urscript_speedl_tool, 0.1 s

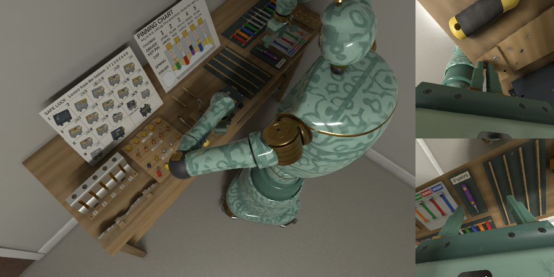R 338 903 960, 0 100 0, -75 0 -66, 83. L 88 1058 567, 0 100 0, -2 0 100, 8. Base. Camera 1950, 4 89 45, 100 -4 0

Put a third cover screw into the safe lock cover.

speedl(in_tool([0.000, 0.000, 0.000, 0.00, 0.00, 0.00]), a=5) # right
rq_move(63) # right
speedl(in_tool([-0.015, 0.060, -0.112, -0.01, -0.01, -1.49]), a=5) # left
rq_move(240) # left
set_base([0.000, 0.000, 0.00])
